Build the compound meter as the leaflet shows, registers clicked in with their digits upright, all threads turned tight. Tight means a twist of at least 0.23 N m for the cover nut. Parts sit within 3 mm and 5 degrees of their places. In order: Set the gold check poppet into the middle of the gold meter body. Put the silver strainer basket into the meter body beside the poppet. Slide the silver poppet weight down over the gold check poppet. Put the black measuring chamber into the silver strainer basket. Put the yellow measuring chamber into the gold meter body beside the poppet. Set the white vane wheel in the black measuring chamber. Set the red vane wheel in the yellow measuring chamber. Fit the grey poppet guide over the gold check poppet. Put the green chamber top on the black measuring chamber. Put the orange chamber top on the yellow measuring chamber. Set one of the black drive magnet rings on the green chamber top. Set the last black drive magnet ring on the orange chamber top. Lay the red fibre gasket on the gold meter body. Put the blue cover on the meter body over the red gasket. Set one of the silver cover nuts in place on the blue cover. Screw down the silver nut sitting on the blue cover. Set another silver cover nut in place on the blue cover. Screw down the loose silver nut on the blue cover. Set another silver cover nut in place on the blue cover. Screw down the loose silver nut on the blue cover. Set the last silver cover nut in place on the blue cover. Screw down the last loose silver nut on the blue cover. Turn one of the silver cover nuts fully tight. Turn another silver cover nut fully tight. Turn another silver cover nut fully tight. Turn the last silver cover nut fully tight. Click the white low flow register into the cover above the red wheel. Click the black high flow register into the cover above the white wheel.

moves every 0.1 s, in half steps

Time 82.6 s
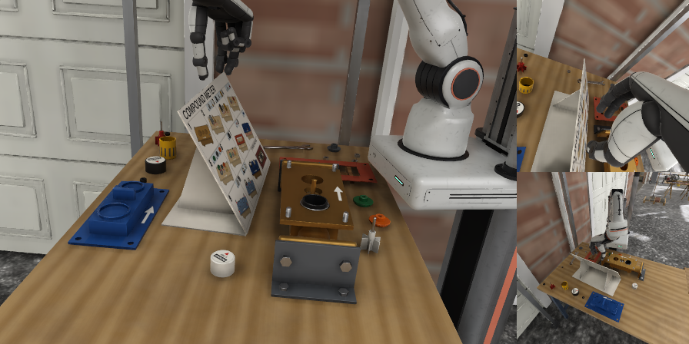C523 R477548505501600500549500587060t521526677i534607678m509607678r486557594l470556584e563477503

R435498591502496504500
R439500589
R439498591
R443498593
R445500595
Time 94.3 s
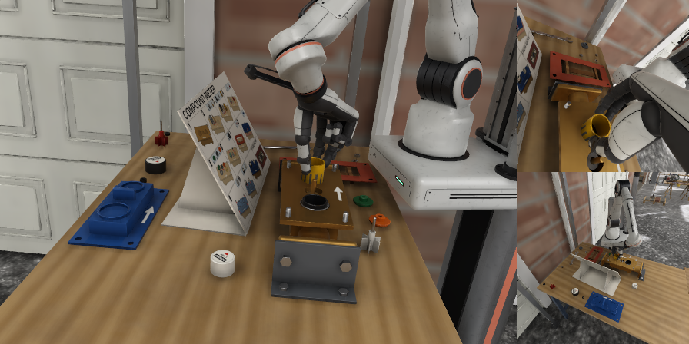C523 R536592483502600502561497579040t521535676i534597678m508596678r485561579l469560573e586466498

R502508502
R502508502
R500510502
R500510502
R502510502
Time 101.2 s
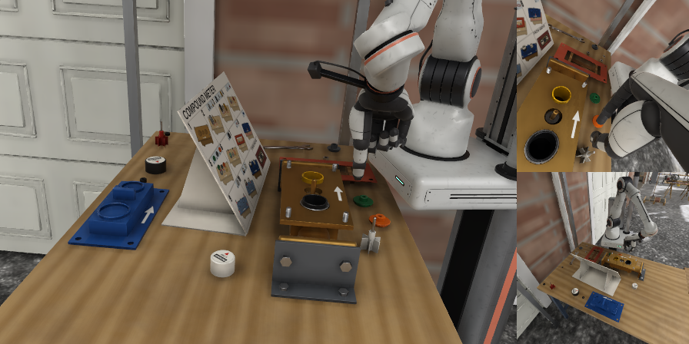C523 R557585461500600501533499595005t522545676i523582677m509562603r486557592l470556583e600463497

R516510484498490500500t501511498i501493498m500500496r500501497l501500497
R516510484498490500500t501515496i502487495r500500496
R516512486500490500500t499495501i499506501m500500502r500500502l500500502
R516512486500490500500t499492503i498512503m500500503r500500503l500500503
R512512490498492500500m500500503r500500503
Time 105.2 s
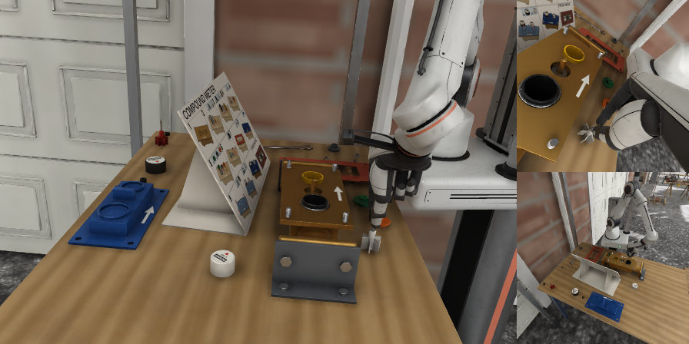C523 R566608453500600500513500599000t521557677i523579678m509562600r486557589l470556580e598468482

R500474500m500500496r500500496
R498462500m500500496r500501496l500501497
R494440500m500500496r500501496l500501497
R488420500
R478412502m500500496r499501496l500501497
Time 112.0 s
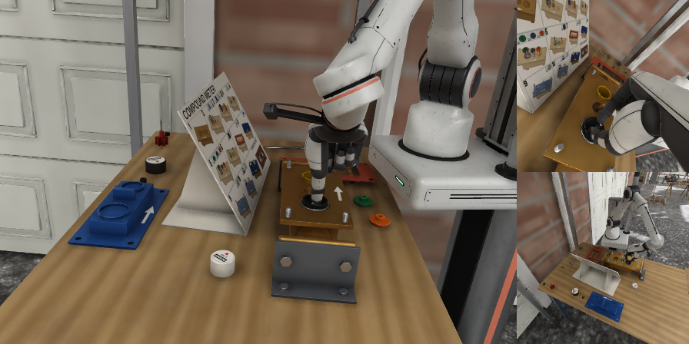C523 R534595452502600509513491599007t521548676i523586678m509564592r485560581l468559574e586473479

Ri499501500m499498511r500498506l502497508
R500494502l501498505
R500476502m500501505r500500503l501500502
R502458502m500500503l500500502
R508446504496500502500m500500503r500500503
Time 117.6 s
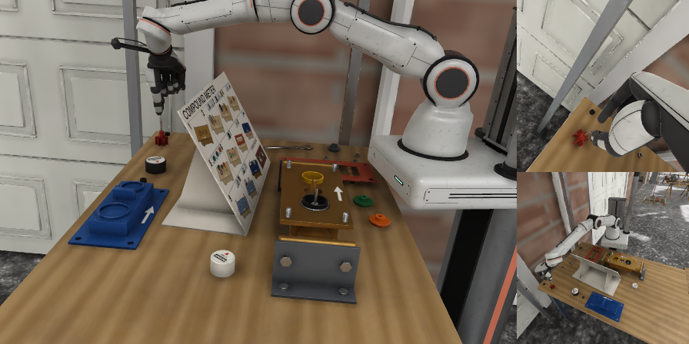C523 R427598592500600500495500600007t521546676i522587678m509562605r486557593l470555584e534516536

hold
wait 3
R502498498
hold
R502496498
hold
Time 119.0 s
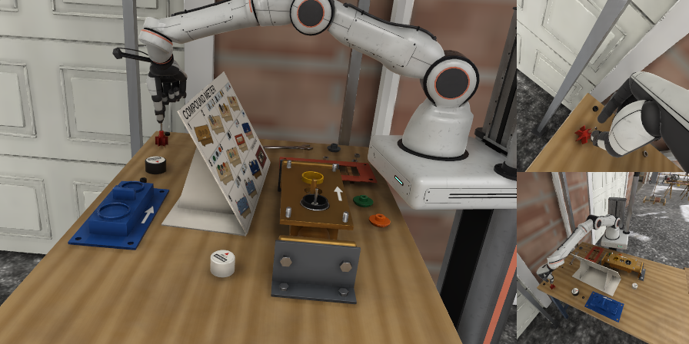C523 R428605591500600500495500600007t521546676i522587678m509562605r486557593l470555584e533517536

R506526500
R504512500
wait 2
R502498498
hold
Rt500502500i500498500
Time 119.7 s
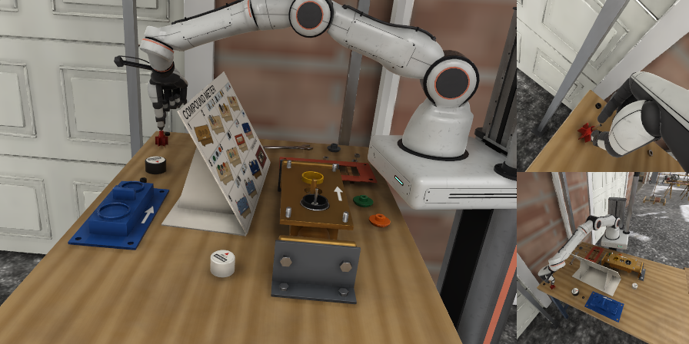C523 R428609592500600500495500600007t521546676i522587678m509562605r486557593l470555584e533518536

Rt500505500i500496500
hold
Rt500504500i500496500
Rt500504500i501496500
Rt500504500i501496500
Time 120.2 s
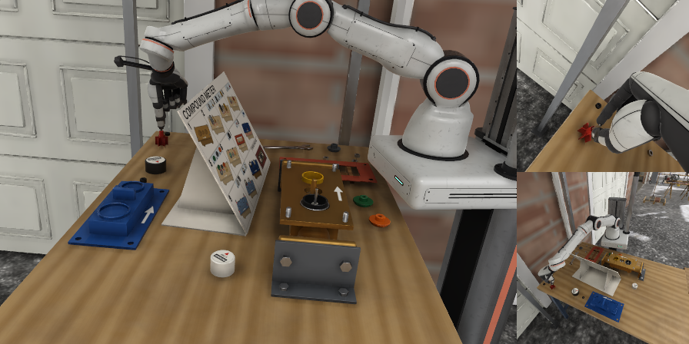C523 R428609591500600500495500600000t521552677i523581678m509562605r486557593l470555584e533518536

Rt500504500i501495500
Rt500504500i500496500
Rt500501499i500499499
Rt500505498i500496498m500500498r500500498l500500498
Rt501507497i501494497m500499495r500500496l501500496
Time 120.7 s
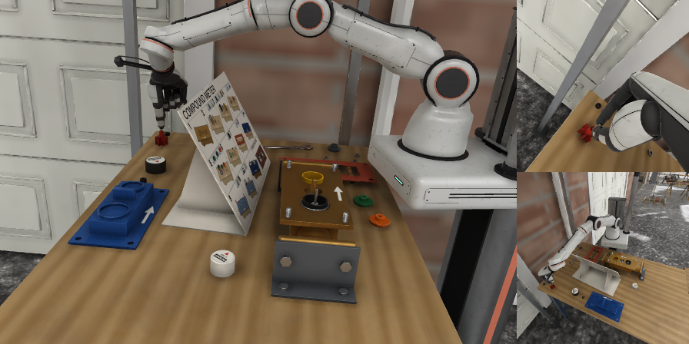C523 R428609591500600500495500600000t521555676i523579678m509562605r486557593l470555584e533518536

Rr500500496
Rm500500495r500500496l501501496
R504492500m500500495r500500496l501501496
R504484500r500501496
R502468500500502500500m500500496r500501496l500501497
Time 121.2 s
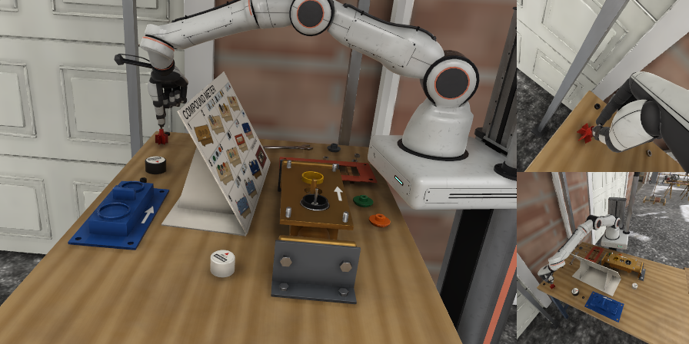C523 R428607592500600500495500600000t521556676i523578677m509562597r486558586l470557577e533517536

R504450498500504500500m500500496r500501496l500501497
R512422498500508500500
R524404500500510500500m500500496r500501496l500501497
R544400499500514500500
R562410497500516498500m500501497r499502498l500501498
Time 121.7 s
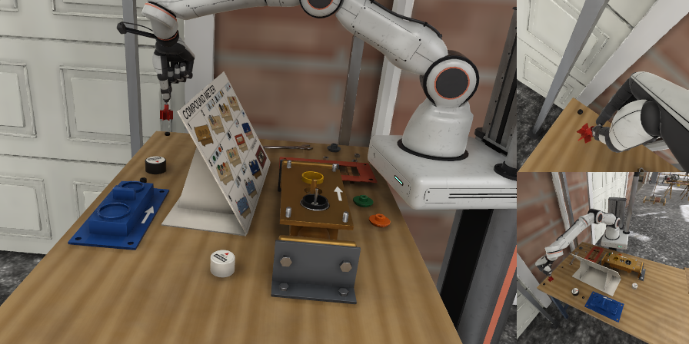C523 R433587592499600500503500600000t521556676i523578677m509562592r486559581l469558573e538507535

R576428497500516498500
R586450499500516498500m500502498r499502499l500501499
R596470500500518498500
R600482498500518498500
R606492496500520496500
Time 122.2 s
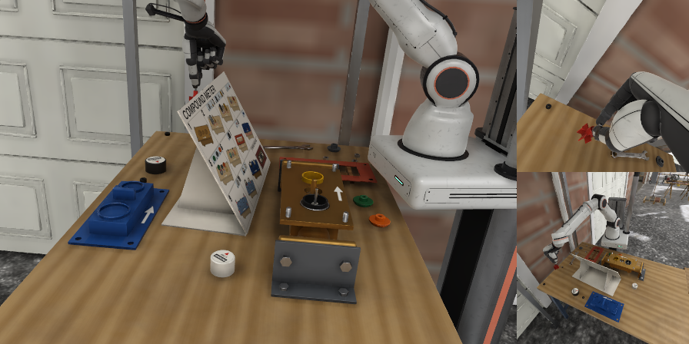C523 R458575591498600501520500598000t521556676i523578677m509565589r485561580l469560572e553486532

R610498494500522496500
R612500490498522498500
R612500484498524498500
R614500478500524496500
R610500472500524496500
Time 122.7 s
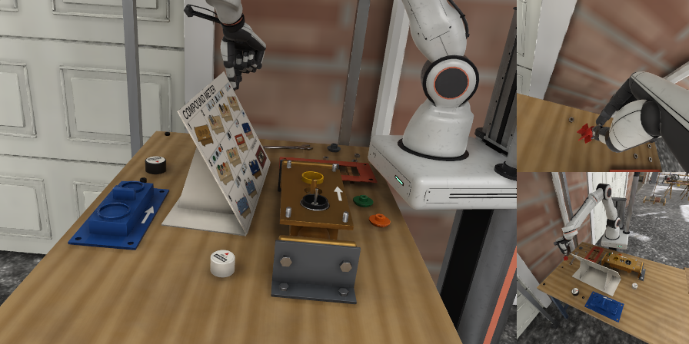C523 R488575587498600501541500591000t521556676i523578677m509565589r485561580l469560572e571472529

R607500462500526496500
R605500454500526496500
R599500446498526496500
R595500437498526496500
R587500429498526496500
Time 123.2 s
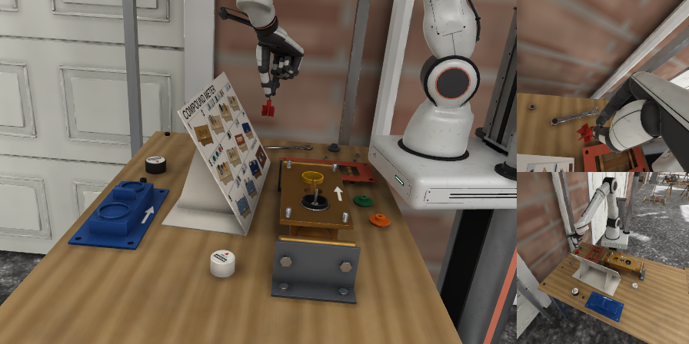C523 R514575572498600501561500579000t521556676i523578677m509565589r485561580l469560572e588464523

R579500421498526496500
R569502413498526496500
R559502405498526498500
R550502399498524498500
R544500397498524498500
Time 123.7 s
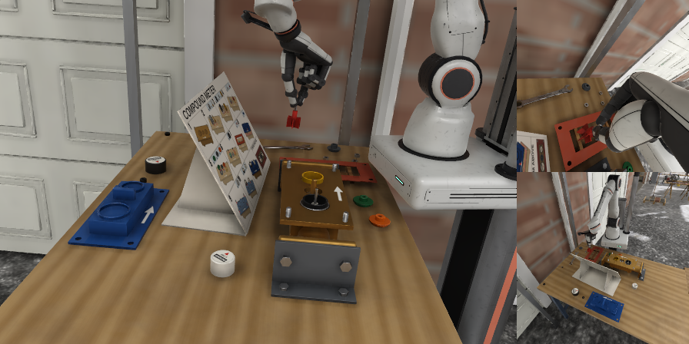C523 R529575550498600501576500565000t521556676i523578677m509565589r485561580l469560572e599461518

R534500395498524496500
R526502394496522498500
R518502392496522498500
R514500390496522498500
R508500390496520498500
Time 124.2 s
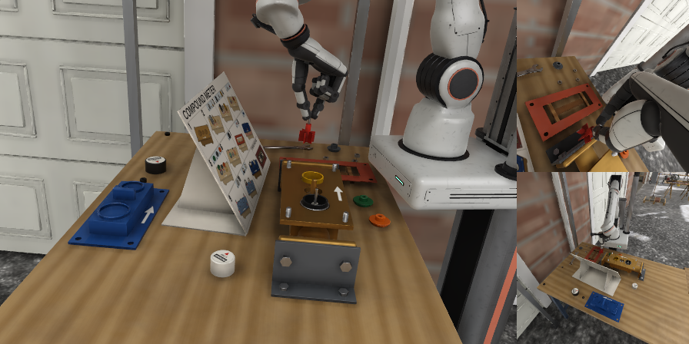C523 R536575521499600502588500547000t521556676i523578677m509565589r485561580l469560572e598461514

R504502390496518500500
R502504390496516500500
R502504394496514500500
R502504404496512500500
R503508420494510500500
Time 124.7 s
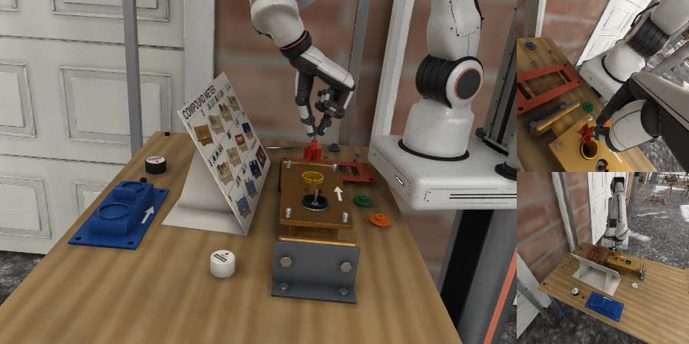C523 R536576492500600503594500534000t521556676i523578677m509565589r485561580l469560572e592463508

R501512442494508500500
R501512464496506500500
R502508482
hold
hold
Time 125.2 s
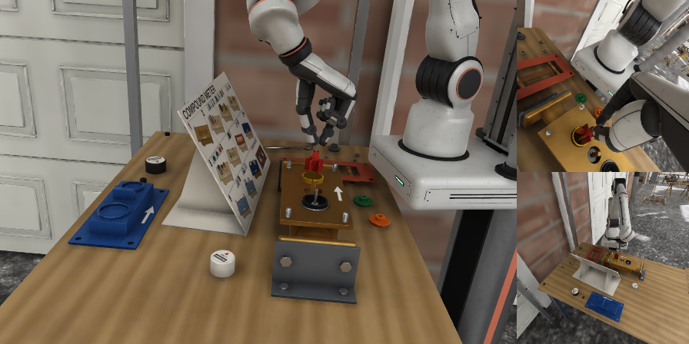C523 R536578482500600501595500530000t521556676i523578677m509565589r485561580l469560572e589464505

hold
hold
hold
R500500504
hold
hold
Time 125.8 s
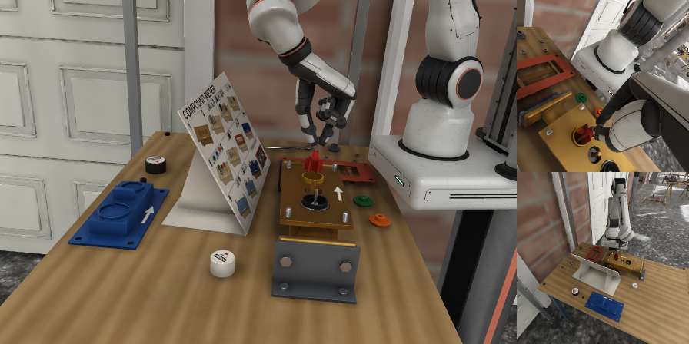C523 R536578483500600500595500530000t521556676i523578677m509565589r485561580l469560572e589464505

hold
R500500502500500498500
R496504500
R496508500502500498500
R500508500
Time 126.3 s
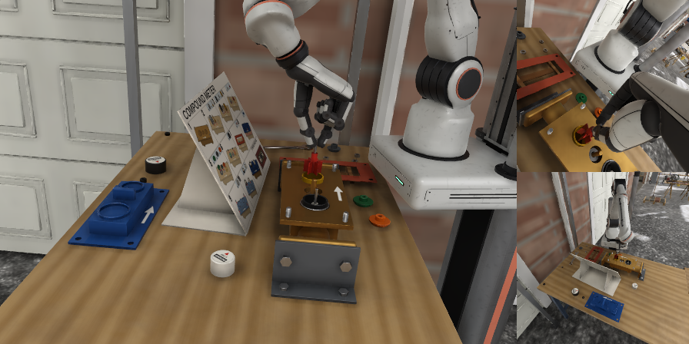C523 R536580482502600501595498530000t521556676i523578677m509565589r485561580l469560572e587465504

R500506500
R502506502
R502508502
R500510502
R500510502
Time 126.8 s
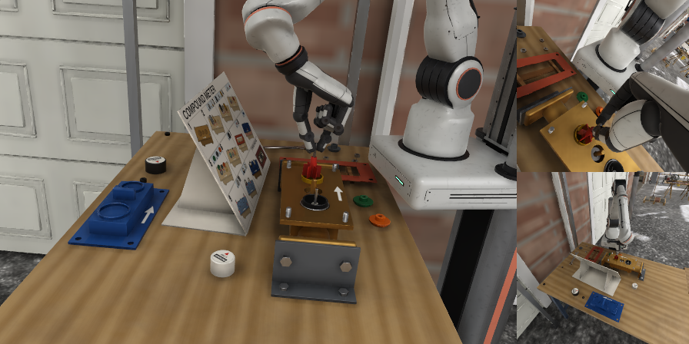C523 R536582482501600501595498530000t522556676i523578677m509565589r485561580l469560572e585465504

R502510504
R502498502t500504499r500501499
hold
hold
hold
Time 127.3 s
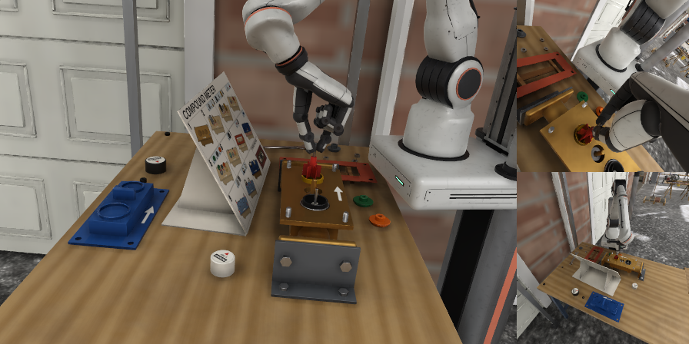C523 R536582482501600501595498530000t521555676i523578677m509565589r486561579l469560572e585465504

hold
hold
hold
R502492504
R502484504
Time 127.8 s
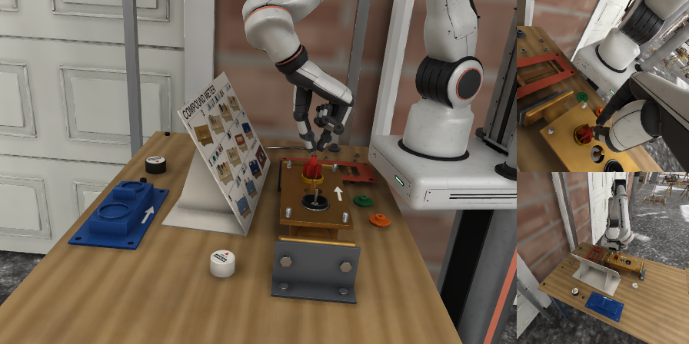C523 R536582483501600501595498530000t521555676i523578677m509565589r486561579l469560572e586465504

R500482502t500503499i501497499m500499501r500500501l501500501
R500484502t500502500i500498500m500498503r500499503l501499503
R500490502m500498505r500498504l501498504
Rm500499505r500498504l501498504
Ri501497499r500499503
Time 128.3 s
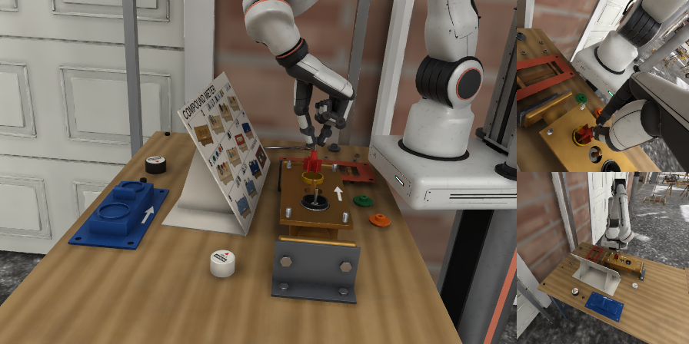C523 R536578483501600501595498530000t521555677i523579678m509562595r486559584l469557576e587465504

R502498502
R502498502500500498500
R502502500498500496500
R502508500498500494500
R502510502t500504499m500500501r500500501l501500501
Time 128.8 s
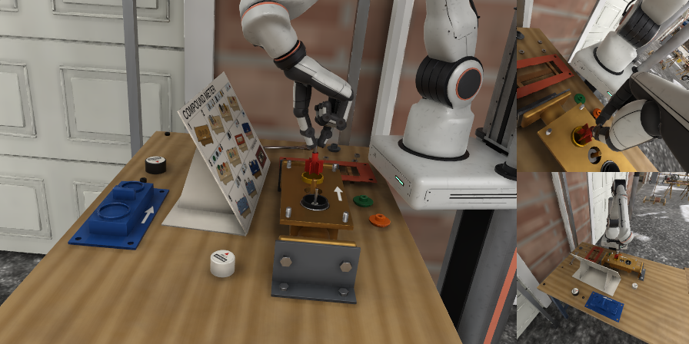C523 R536580482504600500595496530000t521555677i524578678m509563595r486559585l469557577e585465504

R502510502500500498500
R502510502
R502510502
R502508502
R502508502
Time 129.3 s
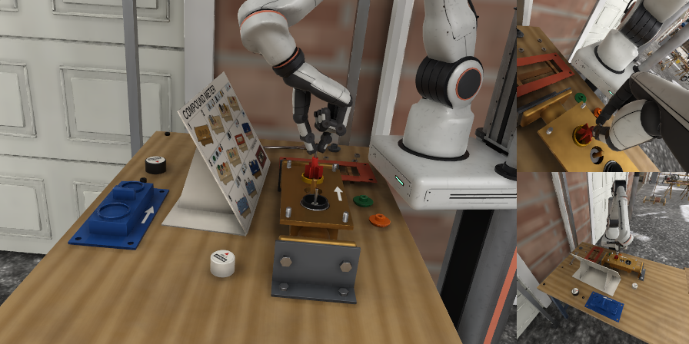C523 R536583482505600501595495530000t521555676i524579678m509563596r486559586l470557578e583466503

R502510502
R502510504
R500510504
R500510502
R502510502
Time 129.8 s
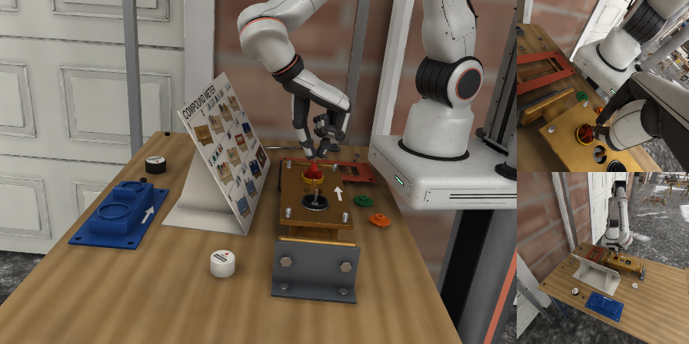C523 R536586483505600501595495530000t521555676i524579678m509563596r486559586l470557578e582467503

R502510502
R502510502
R502508502
R502508502
R500510502
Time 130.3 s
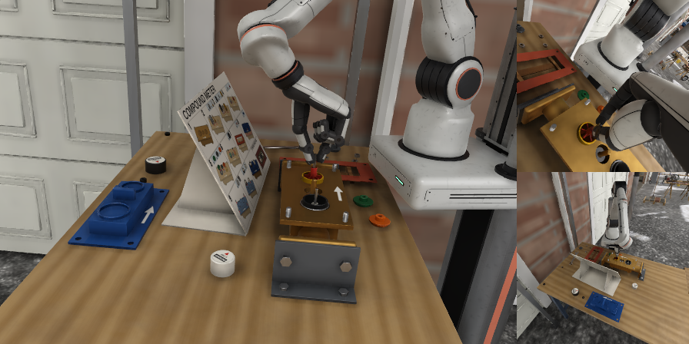C523 R536588483505600501595495530000t521555676i524579678m509563596r486559586l470557578e581467502

R500510502
R502510502
R502510502
R502510502
R502510502t501503499
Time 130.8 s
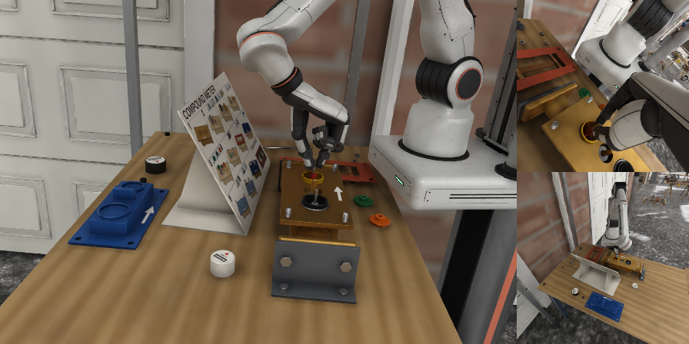C523 R536592483505600501595495530000t521555676i524579678m509563596r486559586l470557578e579468501

R502510502
R502508502
R502508502
R500510502
R500510500
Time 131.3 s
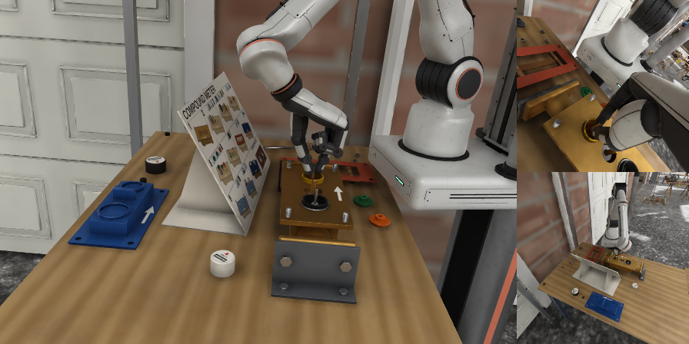C523 R536595483505600501595495530000t521555676i524579678m509563596r486559586l470557578e578469501

R502508500
R502504502
hold
hold
Rt501501500i500498500
Rt500499500i500499500
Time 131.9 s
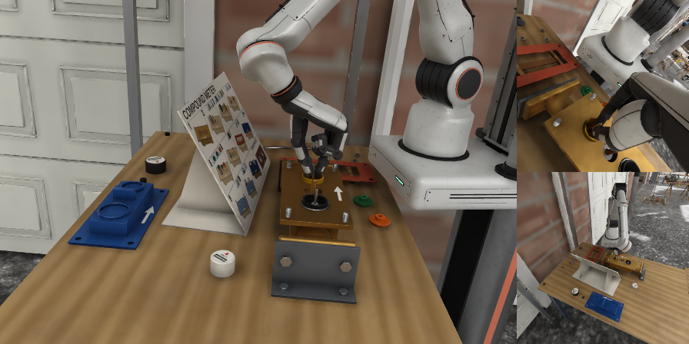C523 R536596483505600501595495530000t521556676i524578678m509563596r486559586l470557578e577469500

Ri500501500
Rt500498500i500502500
Rt500498500i500503500
Rt500497500i500504500
Rt500494500i499505500m500500503r500499503l500499502
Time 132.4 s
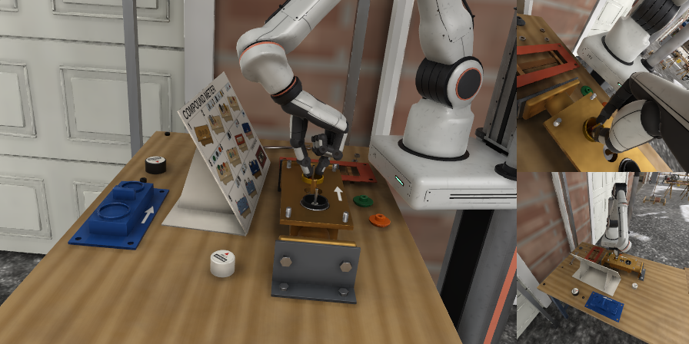C523 R536596483505600501595495530000t521552676i524581678m509563596r486559586l470557578e577469500

Ri499505500r500500503l500498504
Rt500496500m499500503r500500503l500499505
Rt500497500i499502500m499500503r500500503l501499503
R502488502i499502501m499500503r500500503l501500503
R502468502t500497501i499503501m500500503
